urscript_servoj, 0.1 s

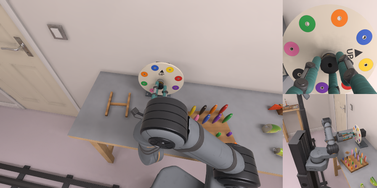R joints -10 -100 44 140 -128 109 -154, 405 370 165, 92 38 0, -21 51 84, 35. Torso joints 723. Base. Camera 2 210 669, 51 33 -79, 55 -84 0
servoj([-0.1733, -1.7454, 0.7755, 2.4406, -2.2320, 1.9103, -2.6894])
rq_move(185)
set_torso([0.723])
set_base([0.000, 0.000, 0.0000])

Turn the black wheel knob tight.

servoj([-0.1434, -1.7718, 0.7784, 2.4222, -2.2366, 1.9118, -2.5718])
rq_move(254)
